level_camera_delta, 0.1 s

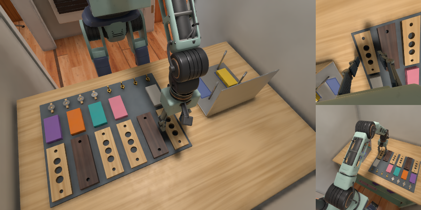R 82 552 278, 0 100 0, -92 0 -40, 67. Base. Camera 605, 4 84 53, 100 -5 0

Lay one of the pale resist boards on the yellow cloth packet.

R500516500500500500500 B500500500
